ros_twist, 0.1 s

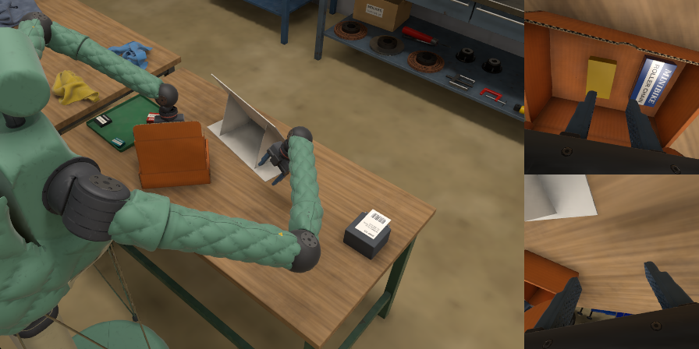R 777 -172 895, -29 42 -86, -19 -91 -38, 80. L 640 206 900, -14 -15 -98, 75 -66 0, 38. Base. Camera -254 -1037 2251, 53 46 -71, 66 -75 1

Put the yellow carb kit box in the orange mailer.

right_twist: {linear: {x: 0.004, y: -0.003, z: -0.004}, angular: {x: 0.00, y: 0.00, z: 0.00}}
right_gripper: {position: 0.080}
left_twist: {linear: {x: -0.070, y: -0.004, z: -0.097}, angular: {x: 0.00, y: 0.01, z: 0.09}}
left_gripper: {position: 0.052}
cmd_vel: {linear: {x: 0.000, y: 0.000}, angular: {z: 0.00}}
